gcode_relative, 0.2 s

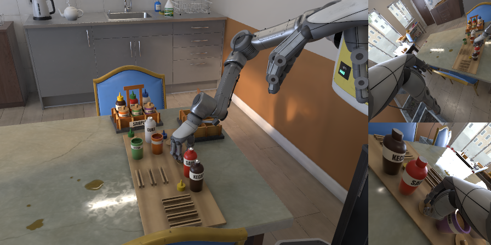R 600 -235 37, 0 0 -100, 87 50 0, 10, tips 16 37 134, 26 61 136, 7 63 135, -11 43 71. L 454 400 589, 0 0 -100, -91 42 0, 104, tips 9 10 133, 25 -112 135, 7 -113 135, -11 -113 131. Base. Camera 694 829 763, -8 -88 -47, -100 8 1

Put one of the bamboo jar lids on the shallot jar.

T1 G91 G1 X-0.1 Y-0.4 Z-0.7 A0.0 B0.0 C0.0 S0.0
T1 M100 (thumb) 0.1 0.1 -0.7
T1 M100 (index) 0.3 0.7 -0.6
T1 M100 (middle) 0.0 1.0 -0.7
